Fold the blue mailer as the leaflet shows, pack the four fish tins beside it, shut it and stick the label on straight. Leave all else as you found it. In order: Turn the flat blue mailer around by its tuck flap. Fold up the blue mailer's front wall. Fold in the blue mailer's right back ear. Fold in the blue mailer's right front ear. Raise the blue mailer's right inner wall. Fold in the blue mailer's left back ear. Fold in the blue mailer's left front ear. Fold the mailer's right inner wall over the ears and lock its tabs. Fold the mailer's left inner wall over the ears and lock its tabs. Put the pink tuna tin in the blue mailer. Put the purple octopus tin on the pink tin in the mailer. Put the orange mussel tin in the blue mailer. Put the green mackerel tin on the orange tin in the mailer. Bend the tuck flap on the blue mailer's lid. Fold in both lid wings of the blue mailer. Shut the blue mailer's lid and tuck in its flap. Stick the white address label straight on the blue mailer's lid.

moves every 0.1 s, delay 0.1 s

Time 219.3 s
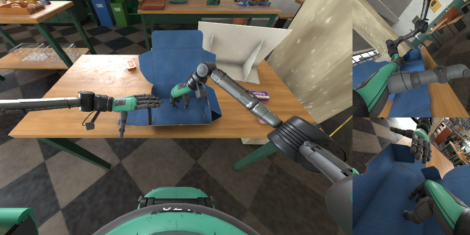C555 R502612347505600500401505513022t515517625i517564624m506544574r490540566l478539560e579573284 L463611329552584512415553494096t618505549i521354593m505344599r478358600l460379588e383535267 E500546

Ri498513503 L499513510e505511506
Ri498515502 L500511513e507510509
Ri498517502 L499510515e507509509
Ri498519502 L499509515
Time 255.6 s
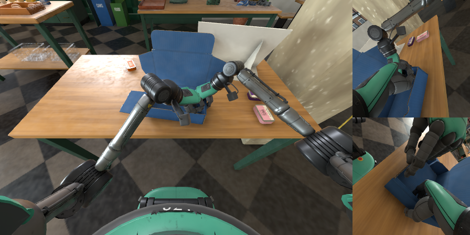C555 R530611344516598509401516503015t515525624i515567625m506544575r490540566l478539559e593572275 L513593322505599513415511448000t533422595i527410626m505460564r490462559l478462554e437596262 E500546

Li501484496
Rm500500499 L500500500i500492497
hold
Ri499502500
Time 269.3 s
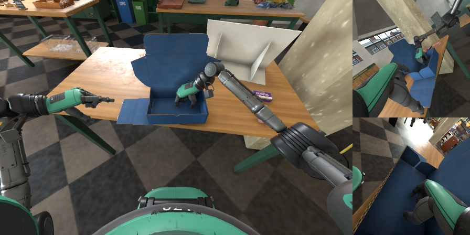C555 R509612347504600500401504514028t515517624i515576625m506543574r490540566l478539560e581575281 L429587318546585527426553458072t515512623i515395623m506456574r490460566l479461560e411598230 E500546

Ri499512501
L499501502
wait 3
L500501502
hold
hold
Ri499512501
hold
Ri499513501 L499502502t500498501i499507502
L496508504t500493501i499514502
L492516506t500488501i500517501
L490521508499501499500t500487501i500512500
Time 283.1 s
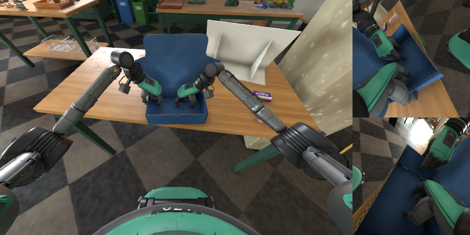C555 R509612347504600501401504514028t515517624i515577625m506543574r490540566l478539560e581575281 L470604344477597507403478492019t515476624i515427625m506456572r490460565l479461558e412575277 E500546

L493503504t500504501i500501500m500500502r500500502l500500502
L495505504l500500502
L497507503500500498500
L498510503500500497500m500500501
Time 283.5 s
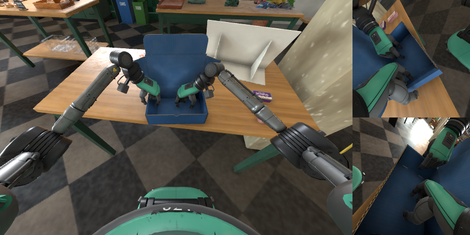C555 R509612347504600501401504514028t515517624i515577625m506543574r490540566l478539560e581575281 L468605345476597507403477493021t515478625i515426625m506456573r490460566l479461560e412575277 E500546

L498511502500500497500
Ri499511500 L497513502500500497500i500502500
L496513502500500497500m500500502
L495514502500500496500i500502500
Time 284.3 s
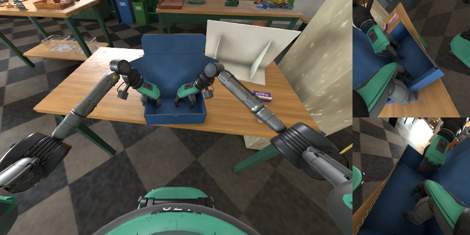C555 R509612347504600501401504514031t515517624i514583625m506543574r490540566l478539560e581576281 L469611345483598508402484493021t515479625i515429626m506456575r490459565l478461560e411578274 E500546

Ri500501501 Lr499501501
Ri501500501
Ri501499501 Lm501501500
Ri501497500 Lt500495500i500505500m501500500r500501501
Ri501496500 Lt500494500m500500499r501500500
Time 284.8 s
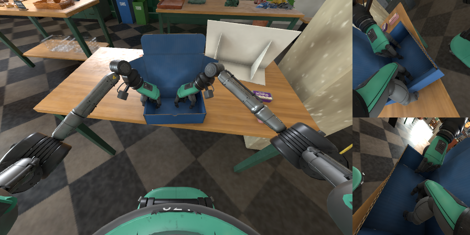C555 R509612347504600501401503514031t515517624i514583626m506543574r490540566l478539560e581576281 L469611345483598508402484493020t515478625i515428626m506457575r489460566l478461560e411578274 E500546

Ri501495500 Li500506500
Lt500500499i500503500
Ri501494500 L498503501t501486496i502513496m500500499l501500499
Ri501493500 Lt503469489i504528489m500500497r500500498l501500497
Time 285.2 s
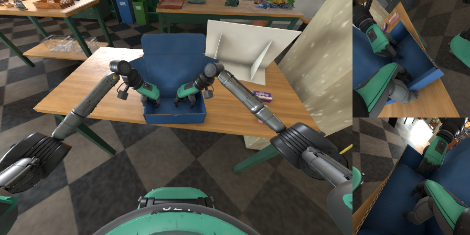C555 R509612347504600501401503514031t515517624i514582625m506543574r490540566l478539560e581576281 L469611345483598508402484493015t515475624i516434625m506456574r490459565l479461560e411578274 E500546

Ri501492500 Lt505456480i507539479r500500497
Ri501492501 Lt505457480i507537481m500500497l501500497
Ri501491501 Lt505457479m500500497r500500497l501500497
Ri502491500 Lt505458478i505525486m500500497r500500498
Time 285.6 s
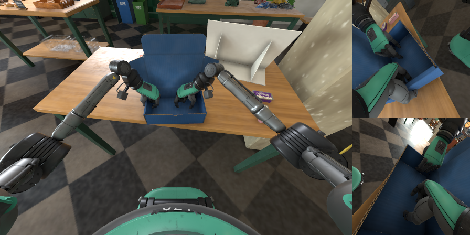C555 R509612347504600501401504514029t515517624i514579626m506543574r490540566l478539560e581576281 L468612345483598508402483493000t516469623i518452619m506456570r490458563l479461556e411578274 E500546

Ri502491500 Lt505459478i503514492m500500497r500500497l500500498
Lt505460479m500500497r500500497l500500498
Ri502491500 Lt505461480m500500497r500500497
Lt505461479m500500497r500500497l500500498
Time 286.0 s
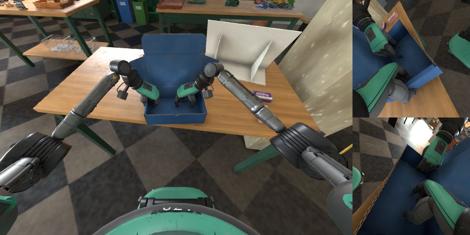C555 R509612347504600501401503514029t515517624i515579626m506543574r490540566l478539560e581576281 L468612345482598507402482494000t516469623i518452619m506456567r490456562l479460555e411578274 E500546

Ri502490499 Lt506460478m500500497r500500497
R505513499498500496500
Lt506462480i503514493m500500497r500500498l500499498
Ri502489499
Lt506461479m500500498
Lt506460478l500500498
Ri502488499
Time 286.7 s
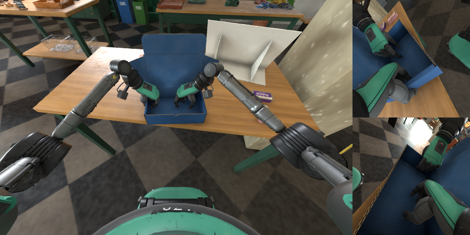C555 R508612347503600500401503514029t515517624i515578625m506543574r490540566l478539560e581576281 L468612345482598507402482494001t516469623i518451620m506454564r490455560l479458553e411578274 E500546

hold
Lt506461479i503514493l500500498
R505511498
R504495496i502487499
R501473493 Lt507460478i503513493r500501498
R497451492 Lt507459477
R496442491500501499500i499506500
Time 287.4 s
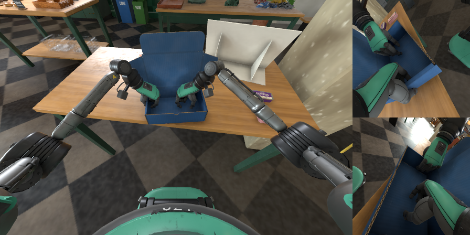C555 R509608345506600499401506514023t515517624i517567625m506543574r490540566l478539560e581574281 L468611344482598507402483494000t516468623i517450621m506454564r490455559l478458551e411577274 E500546

R503450486502507501500i498510501e516487501 Li503516492r500501498
R513462480504515503500i498509501
R522477475505521505500 L501502504500503499500t505462478
R526487474506525506500i500502500 L502502508500507499500
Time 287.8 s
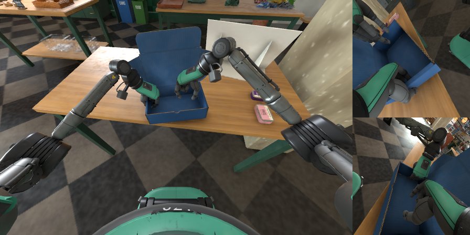C555 R511587338504600503404503527027t515517624i515575625m506543574r490540566l478539560e591570278 L468611345483598507402484493000t517467623i518449621m506455564r490456558l478458551e411577274 E500546

R527493474507526506500 L502502511500509499500
R526495475507525506500 L502502512500510499500
R518496482505517504500 L501502513500510499500
L501502513500510499500t504462478r500501498
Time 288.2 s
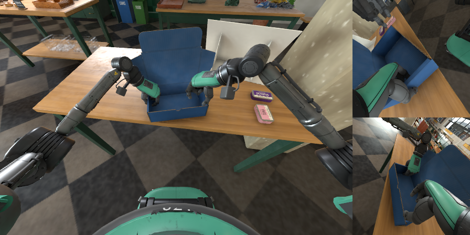C555 R521583329497599513419490558028t515517624i515577625m506543574r490540566l478539560e606571263 L469611349484598509402484506000t518466622i518449621m506454564r490456557l478458551e415575279 E500546

R501500500500502500500 L501502509500507499500
R499501502499500500500 L501502505
R499501500
hold
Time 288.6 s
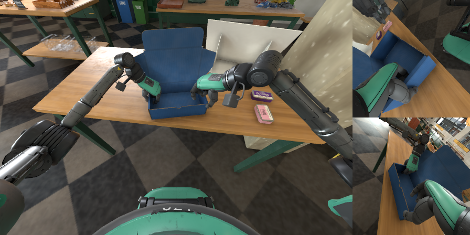C555 R522583328497599514421489561028t515517624i515577625m506543574r490540566l478539560e606571262 L469611352485598510402483513000t520466622i518448621m506454564r490457556l478458551e417573281 E500546

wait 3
R500501501
hold
R501501501
hold
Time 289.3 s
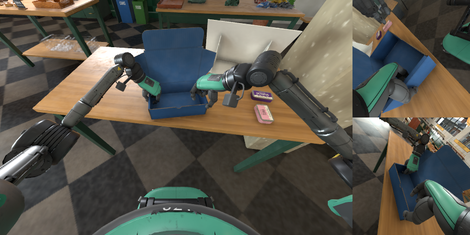C555 R522583328497599513421489560028t515517624i515577625m506543574r490540566l478539560e606571262 L469611352485598510402483513000t520466622i518448621m506454564r490457556l478458551e417573281 E500546

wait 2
Rt502501500i500502500 Lt502462478
Rt523510500i501512500m499500511r499500502
Rt546533490i504542491m498520541r499502525l501498509
Rt550554473i507555479m497570548r495537552l494516537
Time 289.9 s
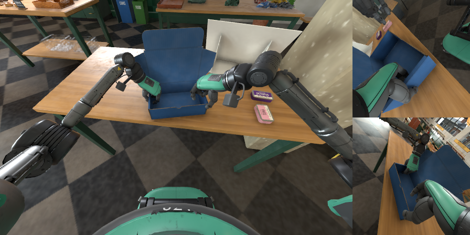C555 R522584328497599513421489560027t529522625i516585626m506543582r490540568l478539560e606571262 L469611352485598510402483513000t519466622i518448621m506454564r490457556l478458551e417573281 E500546

Rt527565458i509546475m499602517r493590538l485555541
Rt494558459i508525482m500583489r494595507l479581514
Rt486535474i505511490l485563491
Rt494512490i502503497r500516490l495526486
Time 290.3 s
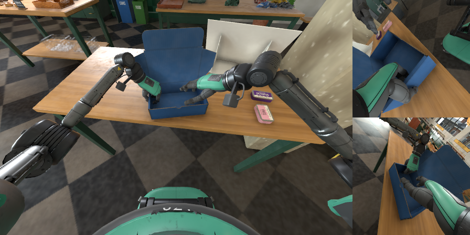C555 R522584328497599513421489560032t565595580i526641600m504644611r483630610l461605600e606571262 L469611352485598510402483513000t519466622i518448621m506454564r490457556l478458551e417573281 E500546

Rt497498504i501494505m500486510r500499501l500504496 Lt501462478
Rt493490513i502488511m500430517r502464517l503485509
Rt484484517i502477516m501397483r505415500l511443510
Rt477483514i502482511m501416447r507408457l518423480
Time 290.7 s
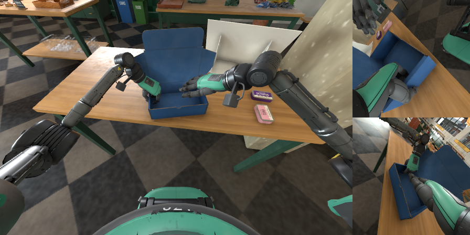C555 R522584328497599513421489560005t555595585i528630611m504600626r484614618l461607598e606571262 L469611352485598510402483513000t519466622i518448621m506454564r490457556l478458551e417573281 E500546

Rt480487506i501488506m501463446r505442441l514442455
Rt488494502i501497501r502485459
Rt496497501i500498500r500500487l503499479
Rt500497501i500501499m500501494r500501494l501501493
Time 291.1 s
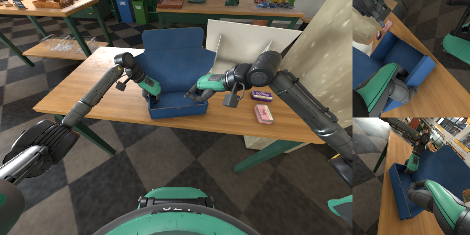C555 R522584328497599513421489560000t533580594i528609623m505539569r490536564l478537559e606571262 L469611352485598510402483513000t519466622i518448621m506454564r490457556l478458551e417573281 E500546

R493501500t500498500r500501495
R478502500501501499500i501502499r500500498 Lt500461477i502516492
R464503500501502499500i501503498r500501499
R458502500502502499500
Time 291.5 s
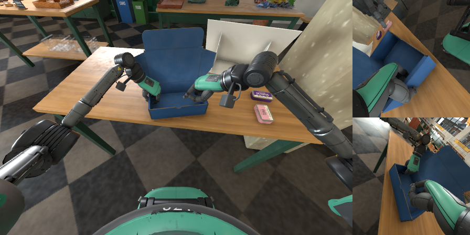C555 R517584328498599514421490561000t533578595i528607624m505540564r490537559l478538555e601573266 L469611352484598510402483513000t519466622i519448621m506454564r490457556l478458551e417573281 E500546

R458503500501502498500
R458503500502502498500 L500502500
R458504500502502499500
R459508500
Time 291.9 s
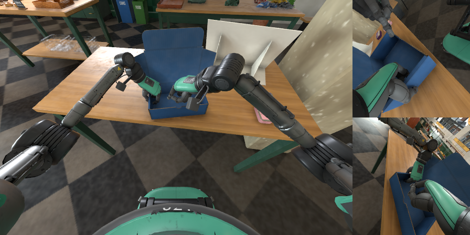C555 R500585328500599516423490563000t533578595i528606624m505540564r490538559l478538555e587577275 L469611352484598511402483513000t519466622i520448621m506454564r490457556l478458551e417573281 E500546

R461514500501501499500
R465520500
R472521500
R485514500
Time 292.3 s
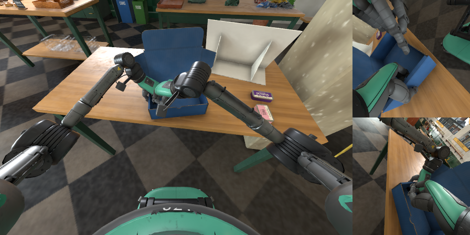C555 R486591328502599517424491564000t533578595i528606624m505540564r490538559l478538555e576580278 L469611352485598511402483513000t519466622i520448621m506454564r490457556l478458551e417573281 E500546

hold
hold
hold
hold
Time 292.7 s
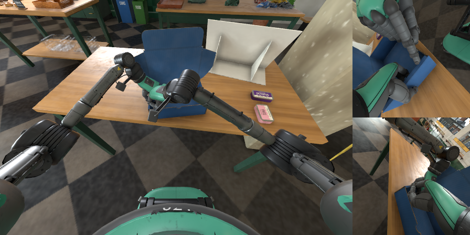C555 R483594328501599517424490564000t533578595i528606624m505540564r490538559l478538555e575581278 L469611352485598511402483513000t519466622i520448621m506454564r490457556l478458551e417573281 E500546

R499502502
R500505502
R501507502
R502508501
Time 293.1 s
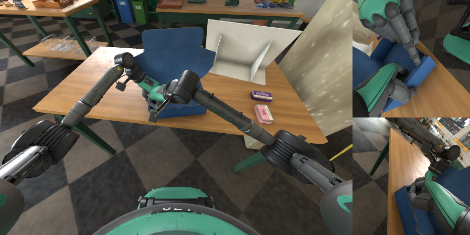C555 R483595328501599517424490564000t533578595i528606624m505540564r490538559l478538555e576581278 L469611352485598511402483513000t519466622i520448622m506454564r490457556l478458551e417573281 E500546

R502509500
R503511500i500503498
R503513500i500503497
R503514500
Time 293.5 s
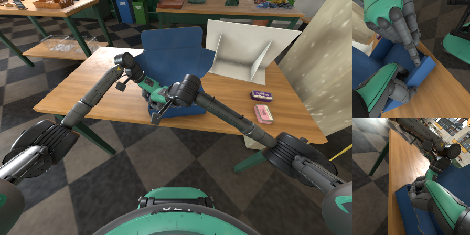C555 R484597329499598518424488564000t533578595i527611622m505540564r490538559l478538555e577582276 L469611352485598511402483513000t519466622i520447622m506454564r490457556l478458551e417573281 E500546

R501512500i502501497
R501511501i502498498
Ri502495500
hold
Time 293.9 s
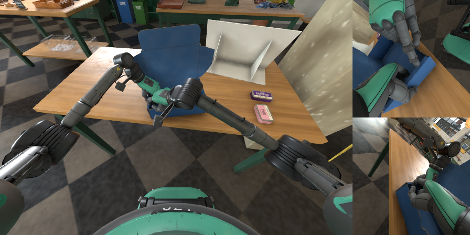C555 R484598328498598519424486563000t533578595i528615617m505540564r490538559l478538555e578583275 L469611352485598511402484513000t519466622i520447622m506455563r490457556l478458551e416574281 E500546

Ri502494503
Ri502493504 Lt498468483i499511495m500500499
Lt497476489i498504499
Ri502492504 L502502500500501499500t496483494i498499501
Ri502491504 Lt497488496i500497501
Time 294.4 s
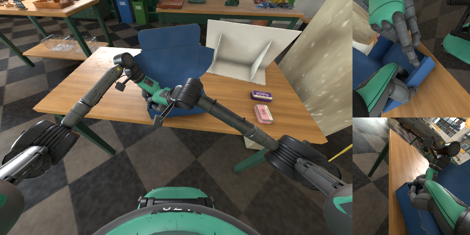C555 R484598329498598519424486564000t533578595i529615618m505540564r490538559l478538555e578583275 L469611352485598510402484513000t518465622i517446622m506454563r490457556l478458551e417574281 E500546

Ri501490505 Lt497492497
Ri500486506 Lt497495498i500499500
Ri499487506 Lt497496499i499498501
Lt497497500
